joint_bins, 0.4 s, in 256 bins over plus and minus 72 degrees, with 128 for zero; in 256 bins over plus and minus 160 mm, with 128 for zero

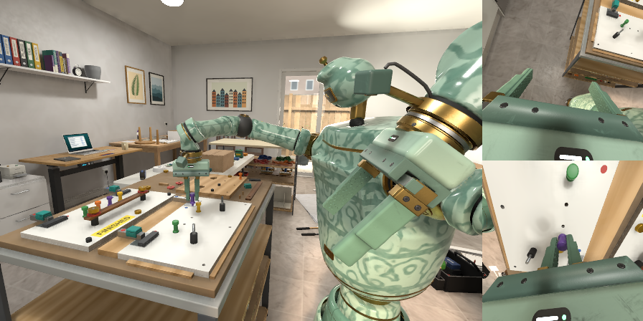R joints 119 25 -103 82 138 -105 -1, 576 -133 107, -1 0 -100, 100 -3 -1, 16. L joints 149 100 -88 134 146 -115 56, 370 372 253, 54 -22 -81, -38 -92 -1, 110. Torso joints 226. Base. Camera 520 610 376, -13 -97 -20, -99 13 2

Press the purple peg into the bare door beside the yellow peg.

124 126 128 127 123 132 127 0 128 128 128 128 128 128 128 255 128 128 128 128
